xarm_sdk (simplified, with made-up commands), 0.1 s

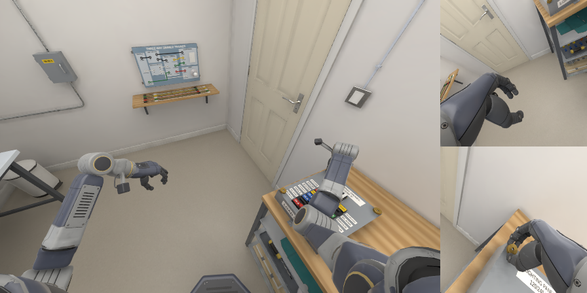R 548 -575 81, 0 -1 -100, 50 -86 1, 15, tips 13 32 124, 24 61 124, 5 63 126, -10 43 56, -22 42 51. L 470 241 138, 0 0 -100, -62 78 0, 35, tips 15 -22 125, 24 -72 125, 6 -72 125, -10 -41 66, -21 -39 59. Base. Head -3 43. Camera 118 -3 672, 73 -4 -68, -5 -100 0
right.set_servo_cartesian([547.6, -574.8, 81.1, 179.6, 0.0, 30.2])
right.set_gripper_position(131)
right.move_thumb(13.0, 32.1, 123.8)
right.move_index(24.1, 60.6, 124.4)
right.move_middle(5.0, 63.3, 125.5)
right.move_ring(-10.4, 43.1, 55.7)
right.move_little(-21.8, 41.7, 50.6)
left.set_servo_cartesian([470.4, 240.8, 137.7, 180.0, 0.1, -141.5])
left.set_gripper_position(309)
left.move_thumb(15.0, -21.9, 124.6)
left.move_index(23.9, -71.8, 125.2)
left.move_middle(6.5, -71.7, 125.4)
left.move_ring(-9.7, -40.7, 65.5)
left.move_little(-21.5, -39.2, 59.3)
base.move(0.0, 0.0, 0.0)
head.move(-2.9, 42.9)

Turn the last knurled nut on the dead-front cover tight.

right.set_servo_cartesian([545.3, -577.8, 81.6, 179.8, 0.3, 24.2])
right.set_gripper_position(5)
right.move_thumb(24.8, 65.8, 107.8)
right.move_index(21.3, 48.1, 119.5)
right.move_middle(5.5, 44.1, 115.8)
right.move_ring(-10.7, 42.7, 55.8)
right.move_little(-21.0, 40.8, 51.4)
left.set_servo_cartesian([470.3, 240.3, 137.9, 179.9, 0.1, -141.5])
left.move_thumb(15.2, -21.2, 124.6)
left.move_index(23.9, -72.4, 125.2)
left.move_middle(5.8, -72.1, 125.6)
left.move_ring(-9.8, -40.8, 65.2)
left.move_little(-20.9, -39.2, 58.9)
